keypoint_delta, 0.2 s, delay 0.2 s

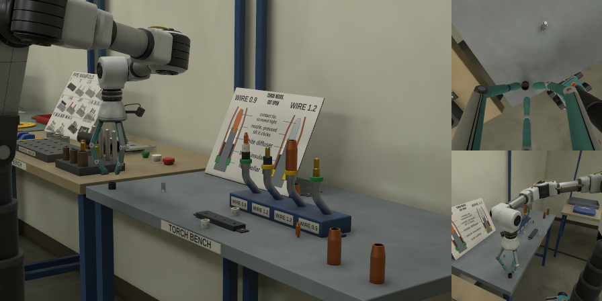R -327 423 2146, 0 100 0, -42 0 -91, 32, tips 0 -22 200, 19 11 199, -19 11 200. Base. Camera 482, 0 17 99, 100 -1 0

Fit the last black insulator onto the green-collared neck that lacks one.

R494514504499500497503501505t500500500i500500500m500500500 B500500500
